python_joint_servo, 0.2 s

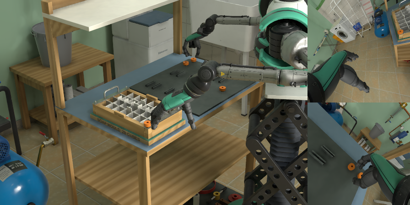R joints -2 58 7 74 57 -46 3, 444 -606 869, 0 1 -100, 95 -33 0, 36, tips 15 21 124, 24 73 125, 7 72 125, -10 40 66, -21 39 59. L joints 88 119 -90 129 82 -50 13, 336 449 1069, 0 0 -100, -100 0 0, 96, tips 15 12 123, 21 -106 124, 4 -106 125, -13 -107 122, -28 -104 102. Torso joints 351. Base. Camera 88 1728 1833, 21 -86 -47, -97 -22 -3
right.servo_j([-0.041, 1.005, 0.116, 1.295, 0.996, -0.804, 0.049])
right.gripper.move(0.036)
right.move_thumb(0.015, 0.021, 0.124)
right.move_index(0.024, 0.073, 0.125)
right.move_middle(0.007, 0.072, 0.125)
right.move_ring(-0.010, 0.040, 0.066)
right.move_little(-0.021, 0.039, 0.059)
left.servo_j([1.540, 2.081, -1.563, 2.250, 1.434, -0.875, 0.221])
left.gripper.move(0.096)
left.move_thumb(0.015, 0.012, 0.123)
left.move_index(0.021, -0.106, 0.124)
left.move_middle(0.004, -0.106, 0.125)
left.move_ring(-0.013, -0.107, 0.122)
left.move_little(-0.028, -0.104, 0.102)
torso.move(0.351)
base.move(0.000, 0.000, 0.000)

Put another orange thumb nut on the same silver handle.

right.servo_j([0.086, 0.995, 0.071, 1.091, 1.111, -0.775, -0.175])
right.move_thumb(0.014, 0.021, 0.124)
right.move_little(-0.022, 0.039, 0.059)
